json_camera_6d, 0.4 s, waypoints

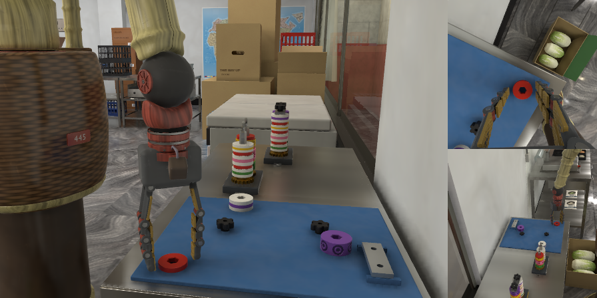R -84 166 662, 0 97 25, -95 8 -30, 63. Base. Camera 361, 0 -97 -25
{"arm": {"position": [-0.084, 0.166, 0.662], "rotation": [0.313, 0.238, -0.919, -0.950, 0.080, -0.303], "gripper": 0.063}, "base": [0.000, 0.000, 0.000]}

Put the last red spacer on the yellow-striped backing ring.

{"arm": {"position": [-0.084, 0.172, 0.664], "rotation": [0.313, 0.237, -0.920, -0.950, 0.081, -0.303], "gripper": 0.063}, "base": [0.000, 0.000, -0.001]}
